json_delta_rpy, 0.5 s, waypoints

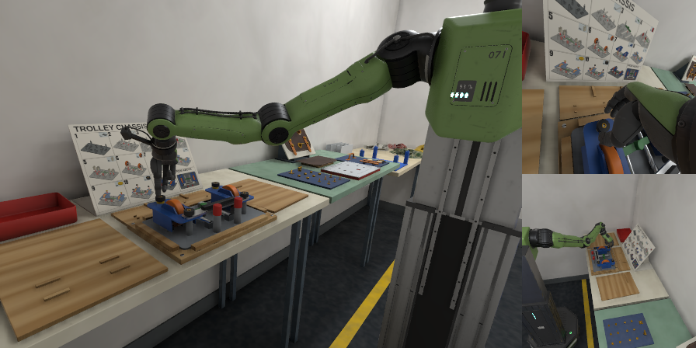R 461 -636 111, 9 4 -100, -58 -81 -8, 38, tips 15 20 124, 23 73 125, 7 73 125, -10 40 66. Base. Camera 827 104 383, -70 -66 -26, -70 72 6

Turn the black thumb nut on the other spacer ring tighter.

{"arm": {"position": {"x": -0.2, "y": 0.6, "z": 95.5}, "thumb": {"thumb_x": 0.2, "thumb_y": 0.2, "thumb_z": 0.0}, "index": {"index_x": -0.1, "index_y": 0.3, "index_z": 0.0}, "middle": {"middle_x": -0.4, "middle_y": 0.1, "middle_z": 0.0}, "ring": {"ring_x": -0.1, "ring_y": 0.2, "ring_z": -0.8}}}
